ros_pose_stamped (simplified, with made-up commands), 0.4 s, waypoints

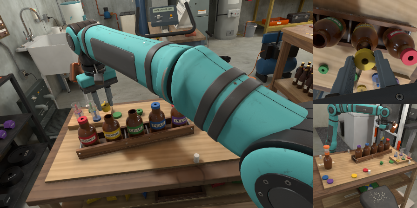R 474 490 197, 0 0 -100, -71 71 0, 30. Camera -32 201 553, 81 18 -56, 15 -98 -8
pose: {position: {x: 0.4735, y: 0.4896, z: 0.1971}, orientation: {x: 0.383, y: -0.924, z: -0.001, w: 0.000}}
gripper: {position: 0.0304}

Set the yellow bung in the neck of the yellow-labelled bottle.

pose: {position: {x: 0.4730, y: 0.4900, z: 0.1681}, orientation: {x: 0.317, y: -0.948, z: 0.000, w: 0.000}}
gripper: {position: 0.0000}
